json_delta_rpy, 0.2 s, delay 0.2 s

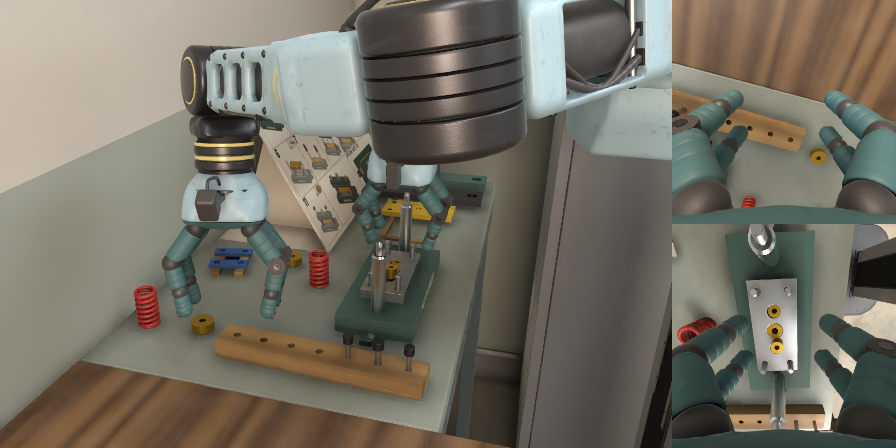R 317 72 918, -1 -16 -99, -100 3 1, 59, tips 19 -38 131, 19 38 131, -19 38 131, -19 -38 131. L 446 330 935, -5 20 -98, 97 25 0, 69, tips 19 42 131, 19 -42 131, -19 -43 131, -19 43 131. Base. Camera 166 850 1273, 28 -87 -40, -95 -30 -1

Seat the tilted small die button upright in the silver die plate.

{"left": {"position": {"x": 0.1, "y": -0.4, "z": 0.1}, "grip": 0.62}}
